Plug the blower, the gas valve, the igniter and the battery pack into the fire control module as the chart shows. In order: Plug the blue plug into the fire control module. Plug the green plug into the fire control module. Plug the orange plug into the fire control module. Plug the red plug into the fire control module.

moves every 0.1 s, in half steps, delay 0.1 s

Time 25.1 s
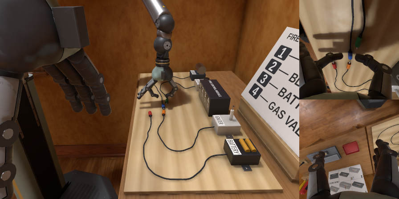C527 R472535297499600500527500596126t500425645i523574647m500574647r477574647e405426297 L510604457497599489600503499027t500523629i523397629m500479630r477398629e489487519

L500512490500508500500
L499520484500512500500
L500528482500514498500
L501530485500514498500
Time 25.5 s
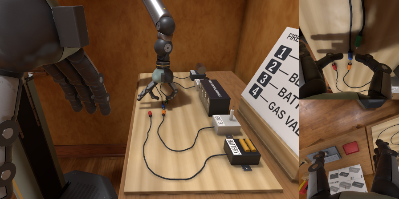C527 R472535297500600500527501596126t500425645i523574647m500574647r477574647e404426297 L510608454496599489600503492027t500523629i523397629m500479630r477398629e491489514

L501526494500510500500
L499518496500506500500
L498510500e505502485
L498504500
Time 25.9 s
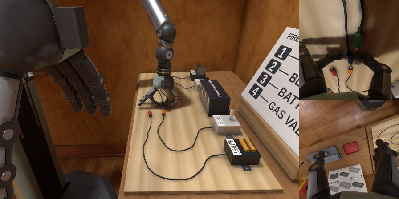C527 R472535297499600500527500596126t500425645i523574647m500574647r477574647e404426297 L510613452496599490599503485027t500523629i523397629m500479630r477398629e491491511

hold
L498500502
hold
Lt500499500
hold
